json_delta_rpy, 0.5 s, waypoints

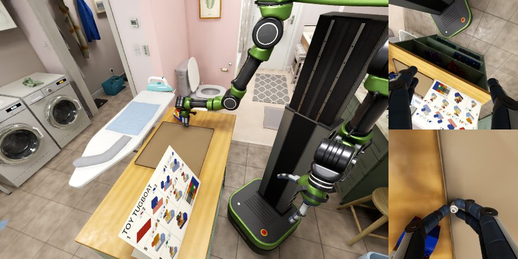R 305 -634 29, 3 3 -100, 76 65 5, 9, tips 0 -15 146, 12 11 147, -12 11 147. L 360 211 265, 4 -40 -92, 56 77 -31, 126, tips 0 75 145, 12 -74 147, -12 -74 147. Base. Camera 787 325 880, -37 -66 -65, -84 54 -6

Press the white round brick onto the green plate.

{"right": {"position": {"x": 1.1, "y": 1.7, "z": 22.0}, "rotation": {"roll": 0.3, "pitch": -0.1, "yaw": 0.0}, "grip": 0.00, "thumb": {"thumb_x": 0.0, "thumb_y": 16.6, "thumb_z": -7.4}, "index": {"index_x": 0.0, "index_y": -12.6, "index_z": -5.0}, "middle": {"middle_x": 0.0, "middle_y": -12.8, "middle_z": -5.0}}, "left": {"position": {"x": -0.1, "y": 0.1, "z": -0.5}, "rotation": {"roll": 0.0, "pitch": 0.1, "yaw": 0.2}}, "base": {"forward": -0.3, "left": -0.3, "turn_left": 0.0}}
